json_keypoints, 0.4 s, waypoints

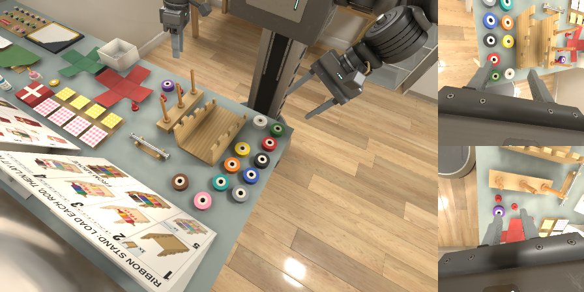R 468 -144 1018, 17 2 -99, 88 45 16, 34. L 465 260 1042, 32 -43 -84, -18 -90 39, 66. Camera 903 304 1437, -45 -29 -84, -58 81 3
{"right": {"points": [448.3, -146.4, 1136.4, 444.9, -155.8, 1013.9, 492.0, -131.8, 1022.4]}, "left": {"points": [427.3, 311.8, 1143.6, 457.3, 221.2, 1059.1, 473.0, 298.5, 1025.4]}}

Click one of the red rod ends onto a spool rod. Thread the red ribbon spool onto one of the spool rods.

{"right": {"points": [448.0, -146.1, 1136.4, 444.5, -155.4, 1013.9, 491.7, -131.4, 1022.5]}, "left": {"points": [429.0, 268.7, 1156.0, 447.0, 196.4, 1052.6, 494.3, 267.8, 1046.6]}}
